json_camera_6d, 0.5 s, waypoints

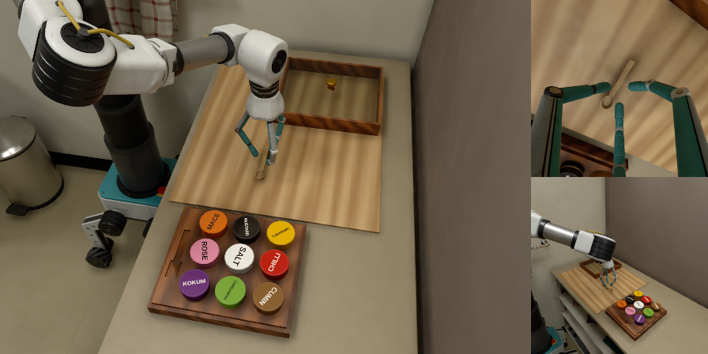R 0 -56 1106, 0 63 78, 98 14 -12, 33, tips 0 -23 199, 20 11 200, -20 11 199. Base. Camera 870, -1 -63 -78
{"arm": {"position": [0.000, -0.056, 1.106], "rotation": [0.186, -0.763, 0.619, 0.982, 0.142, -0.121], "gripper": 0.033, "thumb": [0.000, -0.023, 0.199], "index": [0.020, 0.011, 0.200], "middle": [-0.020, 0.011, 0.199]}, "base": [0.000, 0.000, 0.000]}

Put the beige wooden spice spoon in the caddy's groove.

{"arm": {"position": [-0.001, -0.038, 1.126], "rotation": [0.187, -0.763, 0.619, 0.982, 0.142, -0.121], "gripper": 0.033, "thumb": [0.000, -0.023, 0.199], "index": [0.020, 0.011, 0.199], "middle": [-0.020, 0.011, 0.199]}, "base": [0.000, 0.000, 0.000]}
